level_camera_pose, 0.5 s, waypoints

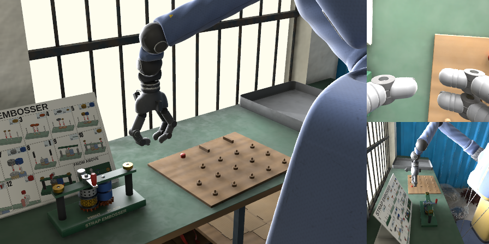R -101 646 1325, 2 100 -2, 78 0 63, 24, tips 0 -24 159, 15 22 160, -15 23 160. Camera 1581, 0 40 92, 100 0 0
R475661581502600498578500563024t500500500i500500500m500500500

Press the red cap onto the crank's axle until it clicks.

R498674607500600499580500560024
